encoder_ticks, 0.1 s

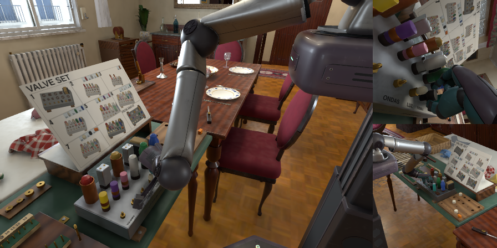R joints 3 113 44 83 33 -100 -60, 474 93 98, 11 -58 -81, 92 -25 30, 12, tips 15 28 124, 15 66 126, 7 44 63, -10 42 56, -22 41 51. Torso joints 967. Base. Camera 183 541 558, 34 -81 -49, -92 -40 2
2082,3331,2551,2989,2419,909,1365,12,15,28,124,15,66,126,7,44,63,-10,42,56,-22,41,51,967,0,0,2048

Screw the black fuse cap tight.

2093,3247,2345,3148,2185,1038,1401,17,15,24,124,15,69,126,7,44,64,-9,42,56,-21,41,52,967,0,0,2048
